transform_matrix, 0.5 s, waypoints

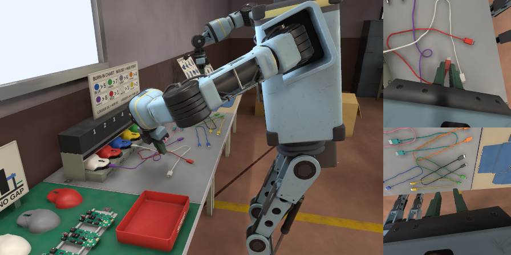R 404 -444 242, -15 -2 -99, 16 -99 0, 30. L 440 169 74, -18 -38 -91, -90 44 0, 12. Base. Camera 83 1078 526, 24 -91 -35, -97 -25 -1
right matrix: 0.975 0.161 -0.151 0.404 0.159 -0.987 -0.020 -0.444 -0.153 -0.004 -0.988 0.242; gripper: 0.030
left matrix: -0.401 -0.898 -0.181 0.440 -0.815 0.440 -0.377 0.169 0.418 -0.004 -0.908 0.074; gripper: 0.012
base: 0.000 0.000 0.000

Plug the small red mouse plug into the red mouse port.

right matrix: 0.975 0.161 -0.152 0.404 0.159 -0.987 -0.021 -0.443 -0.153 -0.004 -0.988 0.242
left matrix: 0.367 -0.913 0.178 0.476 -0.827 -0.407 -0.388 0.178 0.426 -0.005 -0.905 0.082; gripper: 0.000
